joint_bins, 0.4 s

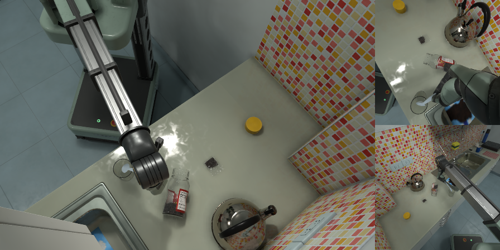R joints -35 99 189 189 -3 -104 -36, 648 387 1061, -23 -64 -73, 25 69 -68, 0, tips 15 38 125, 17 51 125, 6 45 64, -10 42 57. Torso joints 651. Camera 838 521 2004, -36 -2 -93, -13 99 3

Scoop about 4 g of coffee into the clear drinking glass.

107 129 128 128 107 130 107 0 128 128 128 128 128 128 128 128 128 128 128 128 128
